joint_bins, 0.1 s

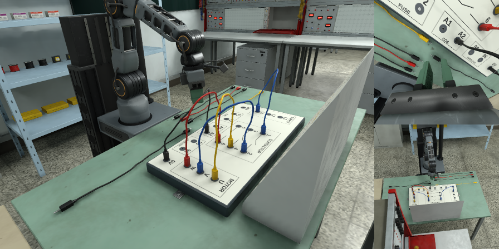R joints -2 -1 118 0 57 -44, 426 12 133, 11 0 -99, 72 -69 8, 22. Torso joints 341. Base. Camera 906 -589 431, -59 66 -46, 76 64 -5

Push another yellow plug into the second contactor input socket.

120 132 124 120 135 131 59 128 128 128 128
